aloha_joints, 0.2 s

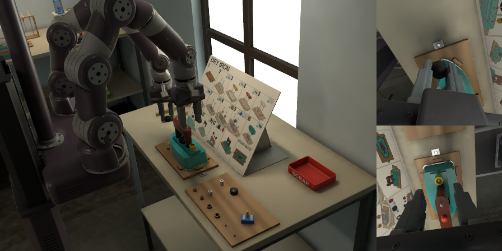R joints -13 4 22 115 -1 39 -76, 364 -120 1014, 0 -1 -100, -100 0 0, 44. L joints -17 11 35 107 0 26 76, 369 92 930, 0 0 -100, 85 -52 1, 24. Torso joints 716. Base. Camera -113 -1151 1664, 36 79 -51, 88 -46 -10
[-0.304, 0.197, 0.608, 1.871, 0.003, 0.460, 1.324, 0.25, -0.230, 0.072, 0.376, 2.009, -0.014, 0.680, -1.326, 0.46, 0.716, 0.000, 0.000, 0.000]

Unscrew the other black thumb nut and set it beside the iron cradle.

[-0.200, 0.302, 0.623, 1.900, -0.015, 0.308, 0.962, 0.00, -0.367, 0.114, 0.388, 1.939, 0.001, 0.695, -1.202, 0.46, 0.716, 0.000, 0.000, 0.000]
